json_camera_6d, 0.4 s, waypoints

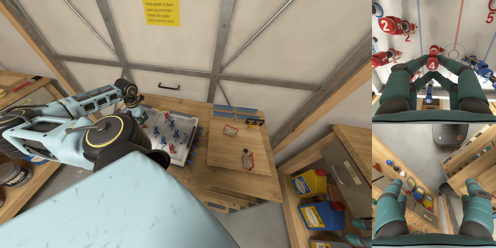R 367 244 203, 0 64 77, -60 -62 52, 112, tips 19 -66 131, 19 66 131, -19 66 131, -19 -66 131. L -253 -8 678, -4 62 78, 96 25 -15, 7, tips 19 10 129, 19 -13 130, -19 -6 130, -19 3 130. Base. Head 53 50. Camera 602, 0 -64 -77
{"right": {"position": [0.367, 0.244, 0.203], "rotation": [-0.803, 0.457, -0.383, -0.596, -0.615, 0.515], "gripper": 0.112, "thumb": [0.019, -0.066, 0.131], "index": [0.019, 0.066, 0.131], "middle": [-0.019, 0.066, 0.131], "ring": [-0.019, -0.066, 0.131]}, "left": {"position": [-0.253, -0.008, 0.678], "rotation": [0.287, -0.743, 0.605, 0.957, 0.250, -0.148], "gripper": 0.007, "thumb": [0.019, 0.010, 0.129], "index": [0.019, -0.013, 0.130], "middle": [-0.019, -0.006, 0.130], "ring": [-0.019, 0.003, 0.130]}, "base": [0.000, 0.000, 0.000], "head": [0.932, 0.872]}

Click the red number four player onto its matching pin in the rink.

{"right": {"position": [0.367, 0.244, 0.203], "rotation": [-0.803, 0.456, -0.384, -0.596, -0.615, 0.516], "gripper": 0.112, "thumb": [0.019, -0.066, 0.131], "index": [0.019, 0.066, 0.131], "middle": [-0.019, 0.066, 0.131], "ring": [-0.019, -0.066, 0.131]}, "left": {"position": [-0.252, 0.001, 0.689], "rotation": [0.287, -0.742, 0.606, 0.957, 0.252, -0.144], "gripper": 0.000, "thumb": [0.019, -0.017, 0.113], "index": [0.019, 0.028, 0.098], "middle": [-0.019, 0.034, 0.095], "ring": [-0.019, -0.037, 0.093]}, "base": [0.000, 0.000, 0.000], "head": [0.929, 0.872]}
